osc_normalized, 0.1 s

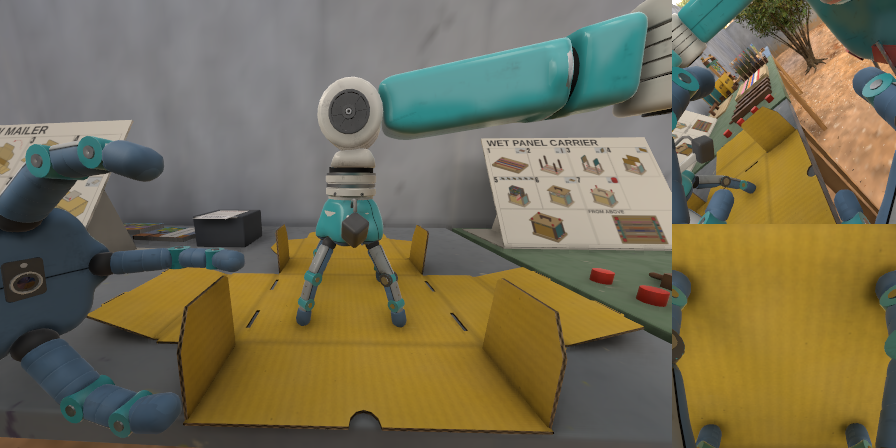R 444 -18 12, 0 0 -100, 72 69 1, 126, tips 0 -74 123, 73 0 123, 0 73 123, -74 0 123. L 267 90 108, -18 -98 0, -98 18 9, 105, tips 0 59 123, 60 0 123, 0 -59 123, -59 0 123. Base. Head 0 12. Camera 170 0 163, 98 0 -20, 0 -100 0

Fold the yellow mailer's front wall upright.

[0.000, 0.000, 0.000, 0.000, 0.000, 0.000, -1.00, 0.000, 0.000, 0.000, 0.000, 0.000, 0.000, 0.000, 0.000, 0.000, 0.000, 0.000, 0.000, 0.000, 0.000, 0.000, 0.000, 0.000, 0.000, -0.67, 0.000, 0.000, 0.000, 0.000, 0.000, 0.000, 0.000, 0.000, 0.000, 0.000, 0.000, 0.000, 0.000, 0.000, 0.000, 0.000, 0.000]
